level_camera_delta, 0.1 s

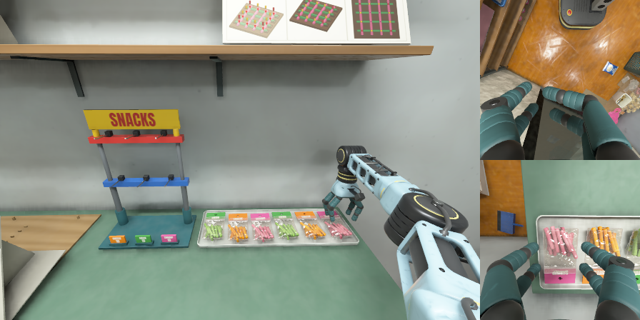R 361 467 564, 1 99 -11, -100 0 -4, 61, tips 19 -38 131, 19 39 131, -19 39 131, -19 -39 131. L -572 341 -179, 6 100 -8, 55 -10 -83, 18, tips 19 -15 116, 19 -49 131, -19 -43 131, -19 -7 118. Base. Head -34 24. Camera 548, 0 41 91, 100 0 0

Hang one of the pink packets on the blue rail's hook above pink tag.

R500506501500500500500t500500500i500500500m500501500r500499499 L500500500t500500501i500500500m500500501r500500500 B500500500 E501500
